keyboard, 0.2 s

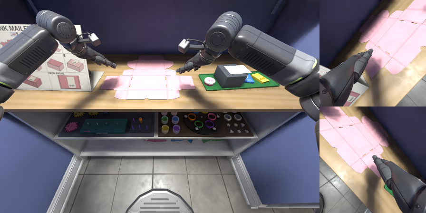R 137 315 404, 5 98 -20, -25 21 95, 28, tips 56 104 74, 26 141 100, 5 154 102, -18 145 98, -39 121 88. L -268 316 454, -5 98 -20, -25 -21 -95, 28, tips 55 -104 75, 26 -141 100, 5 -154 102, -18 -145 97, -39 -121 88. Base. Head 0 40. Camera 1267, 0 75 66, 100 0 0

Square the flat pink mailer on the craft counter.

R> d1 f14 w50 thumb 2 0 0 L> a1 f15 w35 thumb 2 0 0
